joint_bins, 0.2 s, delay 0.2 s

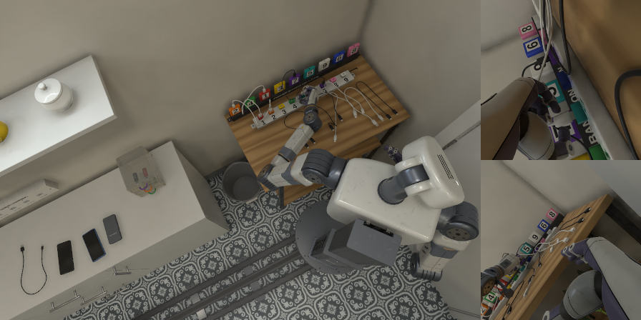R joints -25 12 -10 104 112 -45 -20, 346 -30 842, -3 100 2, 100 3 1, 96, tips 15 -12 123, 21 106 124, 4 106 125, -13 107 122, -28 104 102. L joints -11 31 -3 113 -30 -47 -15, 518 446 878, 40 85 -34, -91 42 0, 12, tips 17 -28 108, 17 -66 108, 6 -42 72, -10 -40 65, -22 -39 57. Torso joints 722. Base. Camera -270 212 2256, 23 25 -94, 42 -90 -13

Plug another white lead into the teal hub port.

128 128 128 128 128 128 128 255 128 128 128 128 128 128 128 128 128 128 128 128 128 128 128 122 145 131 132 153 138 127 30 128 128 128 128 128 128 128 128 128 128 128 128 128 128 128 128 128 128 128
